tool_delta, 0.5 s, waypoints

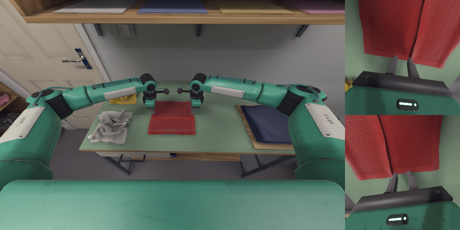R 128 557 471, 0 100 1, 1 -1 100, 27. L -121 558 469, 0 100 0, -1 0 -100, 28. Base. Head 0 52. Camera 1421, 0 79 61, 100 0 0

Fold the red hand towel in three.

R501510483500500500500 L500491483500500500500 B500500500
